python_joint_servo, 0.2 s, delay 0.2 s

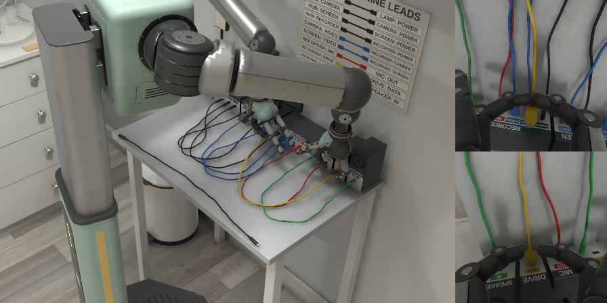R joints 79 23 -113 76 -55 1 38, 562 -119 60, 0 13 -99, -27 95 13, 15, tips 0 -17 129, 23 103 129, 0 15 131, -23 101 130. L joints 76 28 -110 103 -59 -24 87, 464 88 71, 13 -8 -99, -28 95 -12, 0, tips 0 11 129, 23 -92 138, 0 -6 131, -23 -90 138. Torso joints 867. Base. Camera -299 -1196 1156, 35 71 -61, 90 -43 2
right.servo_j([1.381, 0.401, -1.973, 1.321, -0.958, 0.022, 0.664])
right.gripper.move(0.015)
right.move_thumb(0.000, -0.017, 0.129)
right.move_index(0.023, 0.103, 0.129)
right.move_middle(0.000, 0.015, 0.131)
right.move_ring(-0.023, 0.101, 0.130)
left.servo_j([1.324, 0.484, -1.919, 1.793, -1.030, -0.419, 1.527])
left.gripper.move(0.000)
left.move_thumb(0.000, 0.011, 0.129)
left.move_index(0.023, -0.092, 0.138)
left.move_middle(0.000, -0.006, 0.131)
left.move_ring(-0.023, -0.090, 0.138)
torso.move(0.867)
base.move(0.000, 0.000, 0.000)

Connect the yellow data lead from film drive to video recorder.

right.servo_j([1.379, 0.603, -1.908, 1.697, -1.018, -0.220, 1.125])
right.gripper.move(0.014)
right.move_ring(-0.023, 0.103, 0.129)
left.servo_j([1.325, 0.483, -1.917, 1.792, -1.033, -0.417, 1.528])
left.move_thumb(0.000, 0.008, 0.128)
left.move_index(0.023, -0.095, 0.135)
left.move_middle(0.000, -0.001, 0.129)
torso.move(0.866)
